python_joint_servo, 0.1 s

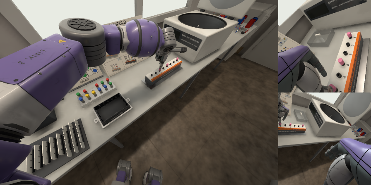R joints 48 77 34 131 90 -108 35, 358 -352 1114, 0 0 -100, 100 0 0, 96, tips 15 -12 123, 21 106 124, 4 106 125, -13 107 122. L joints 118 7 -102 62 58 -63 73, 680 -18 868, 0 0 -100, -100 -10 0, 13, tips 15 -27 124, 15 -67 125, 6 -43 73, -10 -40 66. Torso joints 375. Base. Head 12 54. Camera 174 15 1244, 57 12 -81, 21 -98 0
right.servo_j([0.836, 1.346, 0.587, 2.287, 1.563, -1.888, 0.613])
right.gripper.move(0.096)
right.move_thumb(0.015, -0.012, 0.123)
right.move_index(0.021, 0.106, 0.124)
right.move_middle(0.004, 0.106, 0.125)
right.move_ring(-0.013, 0.107, 0.122)
left.servo_j([2.066, 0.120, -1.779, 1.081, 1.012, -1.098, 1.271])
left.gripper.move(0.013)
left.move_thumb(0.015, -0.027, 0.124)
left.move_index(0.015, -0.067, 0.125)
left.move_middle(0.006, -0.043, 0.073)
left.move_ring(-0.010, -0.040, 0.066)
torso.move(0.375)
base.move(0.000, 0.000, 0.000)
head.move(0.208, 0.948)

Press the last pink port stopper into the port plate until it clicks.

left.servo_j([2.049, 0.100, -1.775, 1.023, 1.015, -1.074, 1.240])
left.gripper.move(0.014)
left.move_middle(0.006, -0.043, 0.074)
left.move_ring(-0.010, -0.040, 0.065)
head.move(0.211, 0.947)
